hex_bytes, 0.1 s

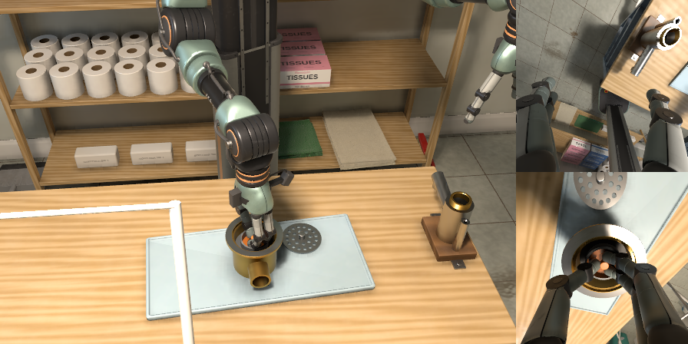R -14 775 692, 0 100 -3, 54 -2 -84, 2, tips 0 -10 146, 12 8 146, -12 10 147. L 481 620 903, 0 100 0, -86 0 -51, 126, tips 0 75 145, 12 -74 147, -12 -74 147. Camera 861, 0 66 75, 100 1 0

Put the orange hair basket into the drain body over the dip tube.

812800795800800800EFA8007E380280081D802800812803800800800800800800000800800800800800800800800800
